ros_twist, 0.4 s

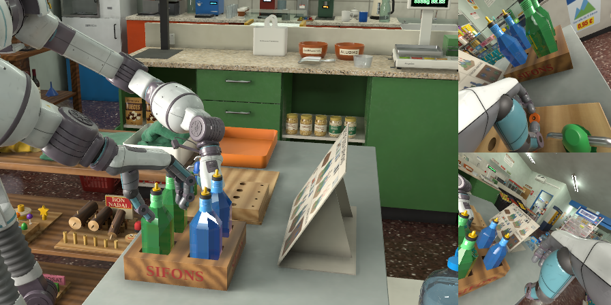R 480 -446 255, 30 10 -95, 89 32 32, 49, tips 22 23 153, 30 93 154, 6 93 154. L 586 55 10, -1 6 -100, -22 97 6, 10, tips 24 -35 133, 27 -75 135, 8 -54 93. Camera 538 -1571 743, 6 95 -32, 100 -6 1

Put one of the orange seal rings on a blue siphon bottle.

right_twist: {linear: {x: 0.000, y: 0.000, z: 0.000}, angular: {x: 0.00, y: 0.00, z: 0.00}}
right_gripper: {position: 0.050}
right_thumb: {thumb_x: 0.000, thumb_y: 0.000, thumb_z: 0.000}
right_index: {index_x: 0.000, index_y: 0.000, index_z: 0.000}
right_middle: {middle_x: 0.000, middle_y: 0.000, middle_z: 0.000}
left_twist: {linear: {x: 0.002, y: 0.000, z: 0.022}, angular: {x: 0.00, y: 0.00, z: 0.00}}
left_gripper: {position: 0.000}
left_thumb: {thumb_x: 0.000, thumb_y: -0.008, thumb_z: -0.002}
left_index: {index_x: 0.000, index_y: 0.004, index_z: -0.002}
left_middle: {middle_x: -0.001, middle_y: 0.000, middle_z: -0.014}
